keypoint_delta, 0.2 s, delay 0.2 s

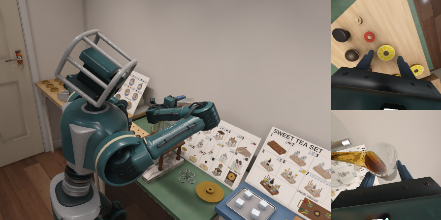R 122 513 1097, 66 2 75, 3 -100 0, 57. L -207 849 1276, 0 100 -1, -100 0 3, 67. Base. Camera 907, 3 45 89, 100 -7 0

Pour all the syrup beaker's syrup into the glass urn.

R493505500512454500482476501 L500500500
